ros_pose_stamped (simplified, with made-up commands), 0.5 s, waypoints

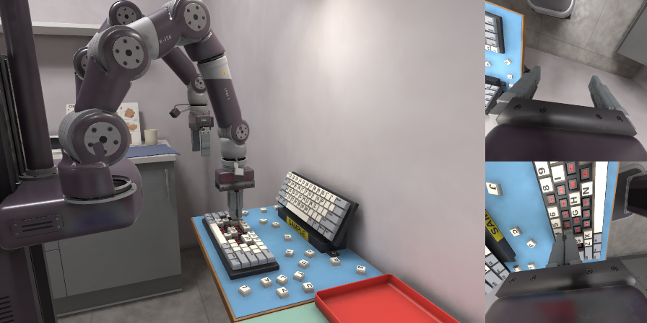R 380 -112 51, 0 0 -100, -99 11 0, 6. L 383 178 177, 0 0 -100, 0 100 0, 94. Base. Camera 66 -816 369, 42 88 -22, 90 -44 -2
right_pose: {position: {x: 0.3795, y: -0.1119, z: 0.0511}, orientation: {x: 0.668, y: -0.744, z: -0.001, w: 0.000}}
right_gripper: {position: 0.0057}
left_pose: {position: {x: 0.3831, y: 0.1782, z: 0.1766}, orientation: {x: 0.000, y: -1.000, z: 0.000, w: 0.002}}
left_gripper: {position: 0.0940}
base: {forward: 0.0000, left: 0.0000, turn_left: 0.000}

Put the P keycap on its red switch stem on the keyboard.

right_pose: {position: {x: 0.4586, y: -0.1057, z: 0.0349}, orientation: {x: 0.801, y: -0.599, z: 0.001, w: 0.001}}
right_gripper: {position: 0.0237}
left_pose: {position: {x: 0.3823, y: 0.1783, z: 0.1770}, orientation: {x: 0.000, y: -1.000, z: -0.001, w: 0.001}}
base: {forward: -0.0001, left: 0.0000, turn_left: 0.000}
